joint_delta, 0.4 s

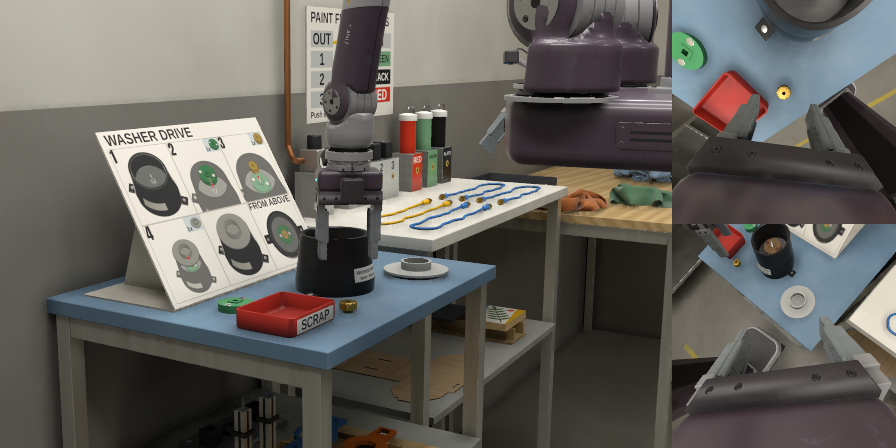R joints 67 15 39 123 65 42 6, 259 -311 226, 47 45 -76, 69 -73 -1, 94. L joints -24 43 29 94 0 13 147, 399 37 95, 1 0 -100, -84 -54 -1, 66. Torso joints 870. Camera -158 1285 386, 41 -89 -18, -91 -42 0

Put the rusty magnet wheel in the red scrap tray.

L447537425400499642539500
